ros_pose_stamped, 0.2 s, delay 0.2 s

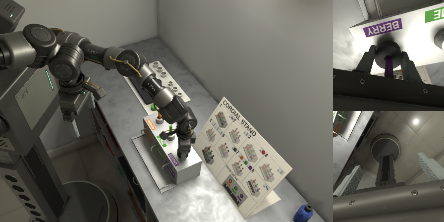R 380 -141 510, 0 0 -100, 0 -100 0, 110. L 660 67 144, 0 0 -100, -22 98 0, 48. Base. Camera 752 -681 1171, -15 68 -72, 98 21 0
right_pose: {position: {x: 0.3804, y: -0.1405, z: 0.5101}, orientation: {x: -1.000, y: 0.000, z: 0.000, w: 0.000}}
right_gripper: {position: 0.1100}
left_pose: {position: {x: 0.6605, y: 0.0671, z: 0.1444}, orientation: {x: 0.111, y: -0.994, z: 0.000, w: 0.002}}
left_gripper: {position: 0.0482}
base: {forward: 0.0000, left: 0.0000, turn_left: 0.000}

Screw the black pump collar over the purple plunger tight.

right_pose: {position: {x: 0.3806, y: -0.1404, z: 0.5104}, orientation: {x: -1.000, y: 0.000, z: 0.000, w: 0.000}}
left_pose: {position: {x: 0.6606, y: 0.0669, z: 0.1440}, orientation: {x: -0.340, y: -0.940, z: -0.001, w: 0.002}}
left_gripper: {position: 0.0342}
base: {forward: 0.0001, left: 0.0000, turn_left: 0.000}
